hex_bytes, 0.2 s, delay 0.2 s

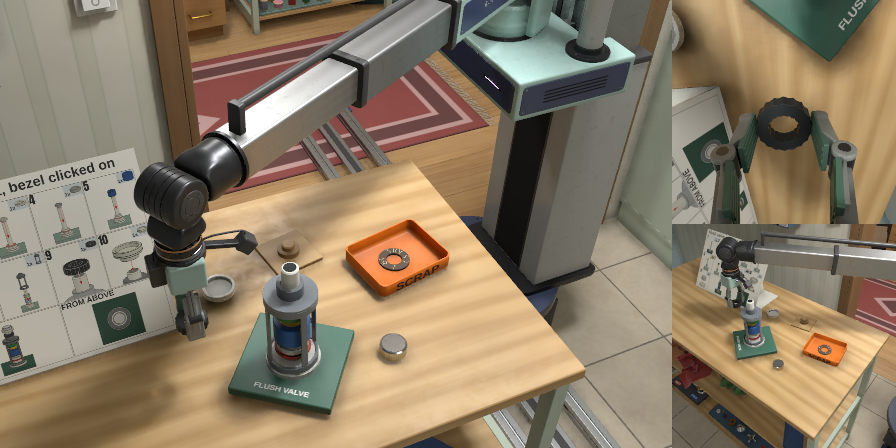R -203 894 809, 0 100 0, 39 0 -92, 47. Camera 1021, 1 66 75, 100 -1 0

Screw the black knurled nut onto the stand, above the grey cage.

90F8846277FF7FB6EBA23
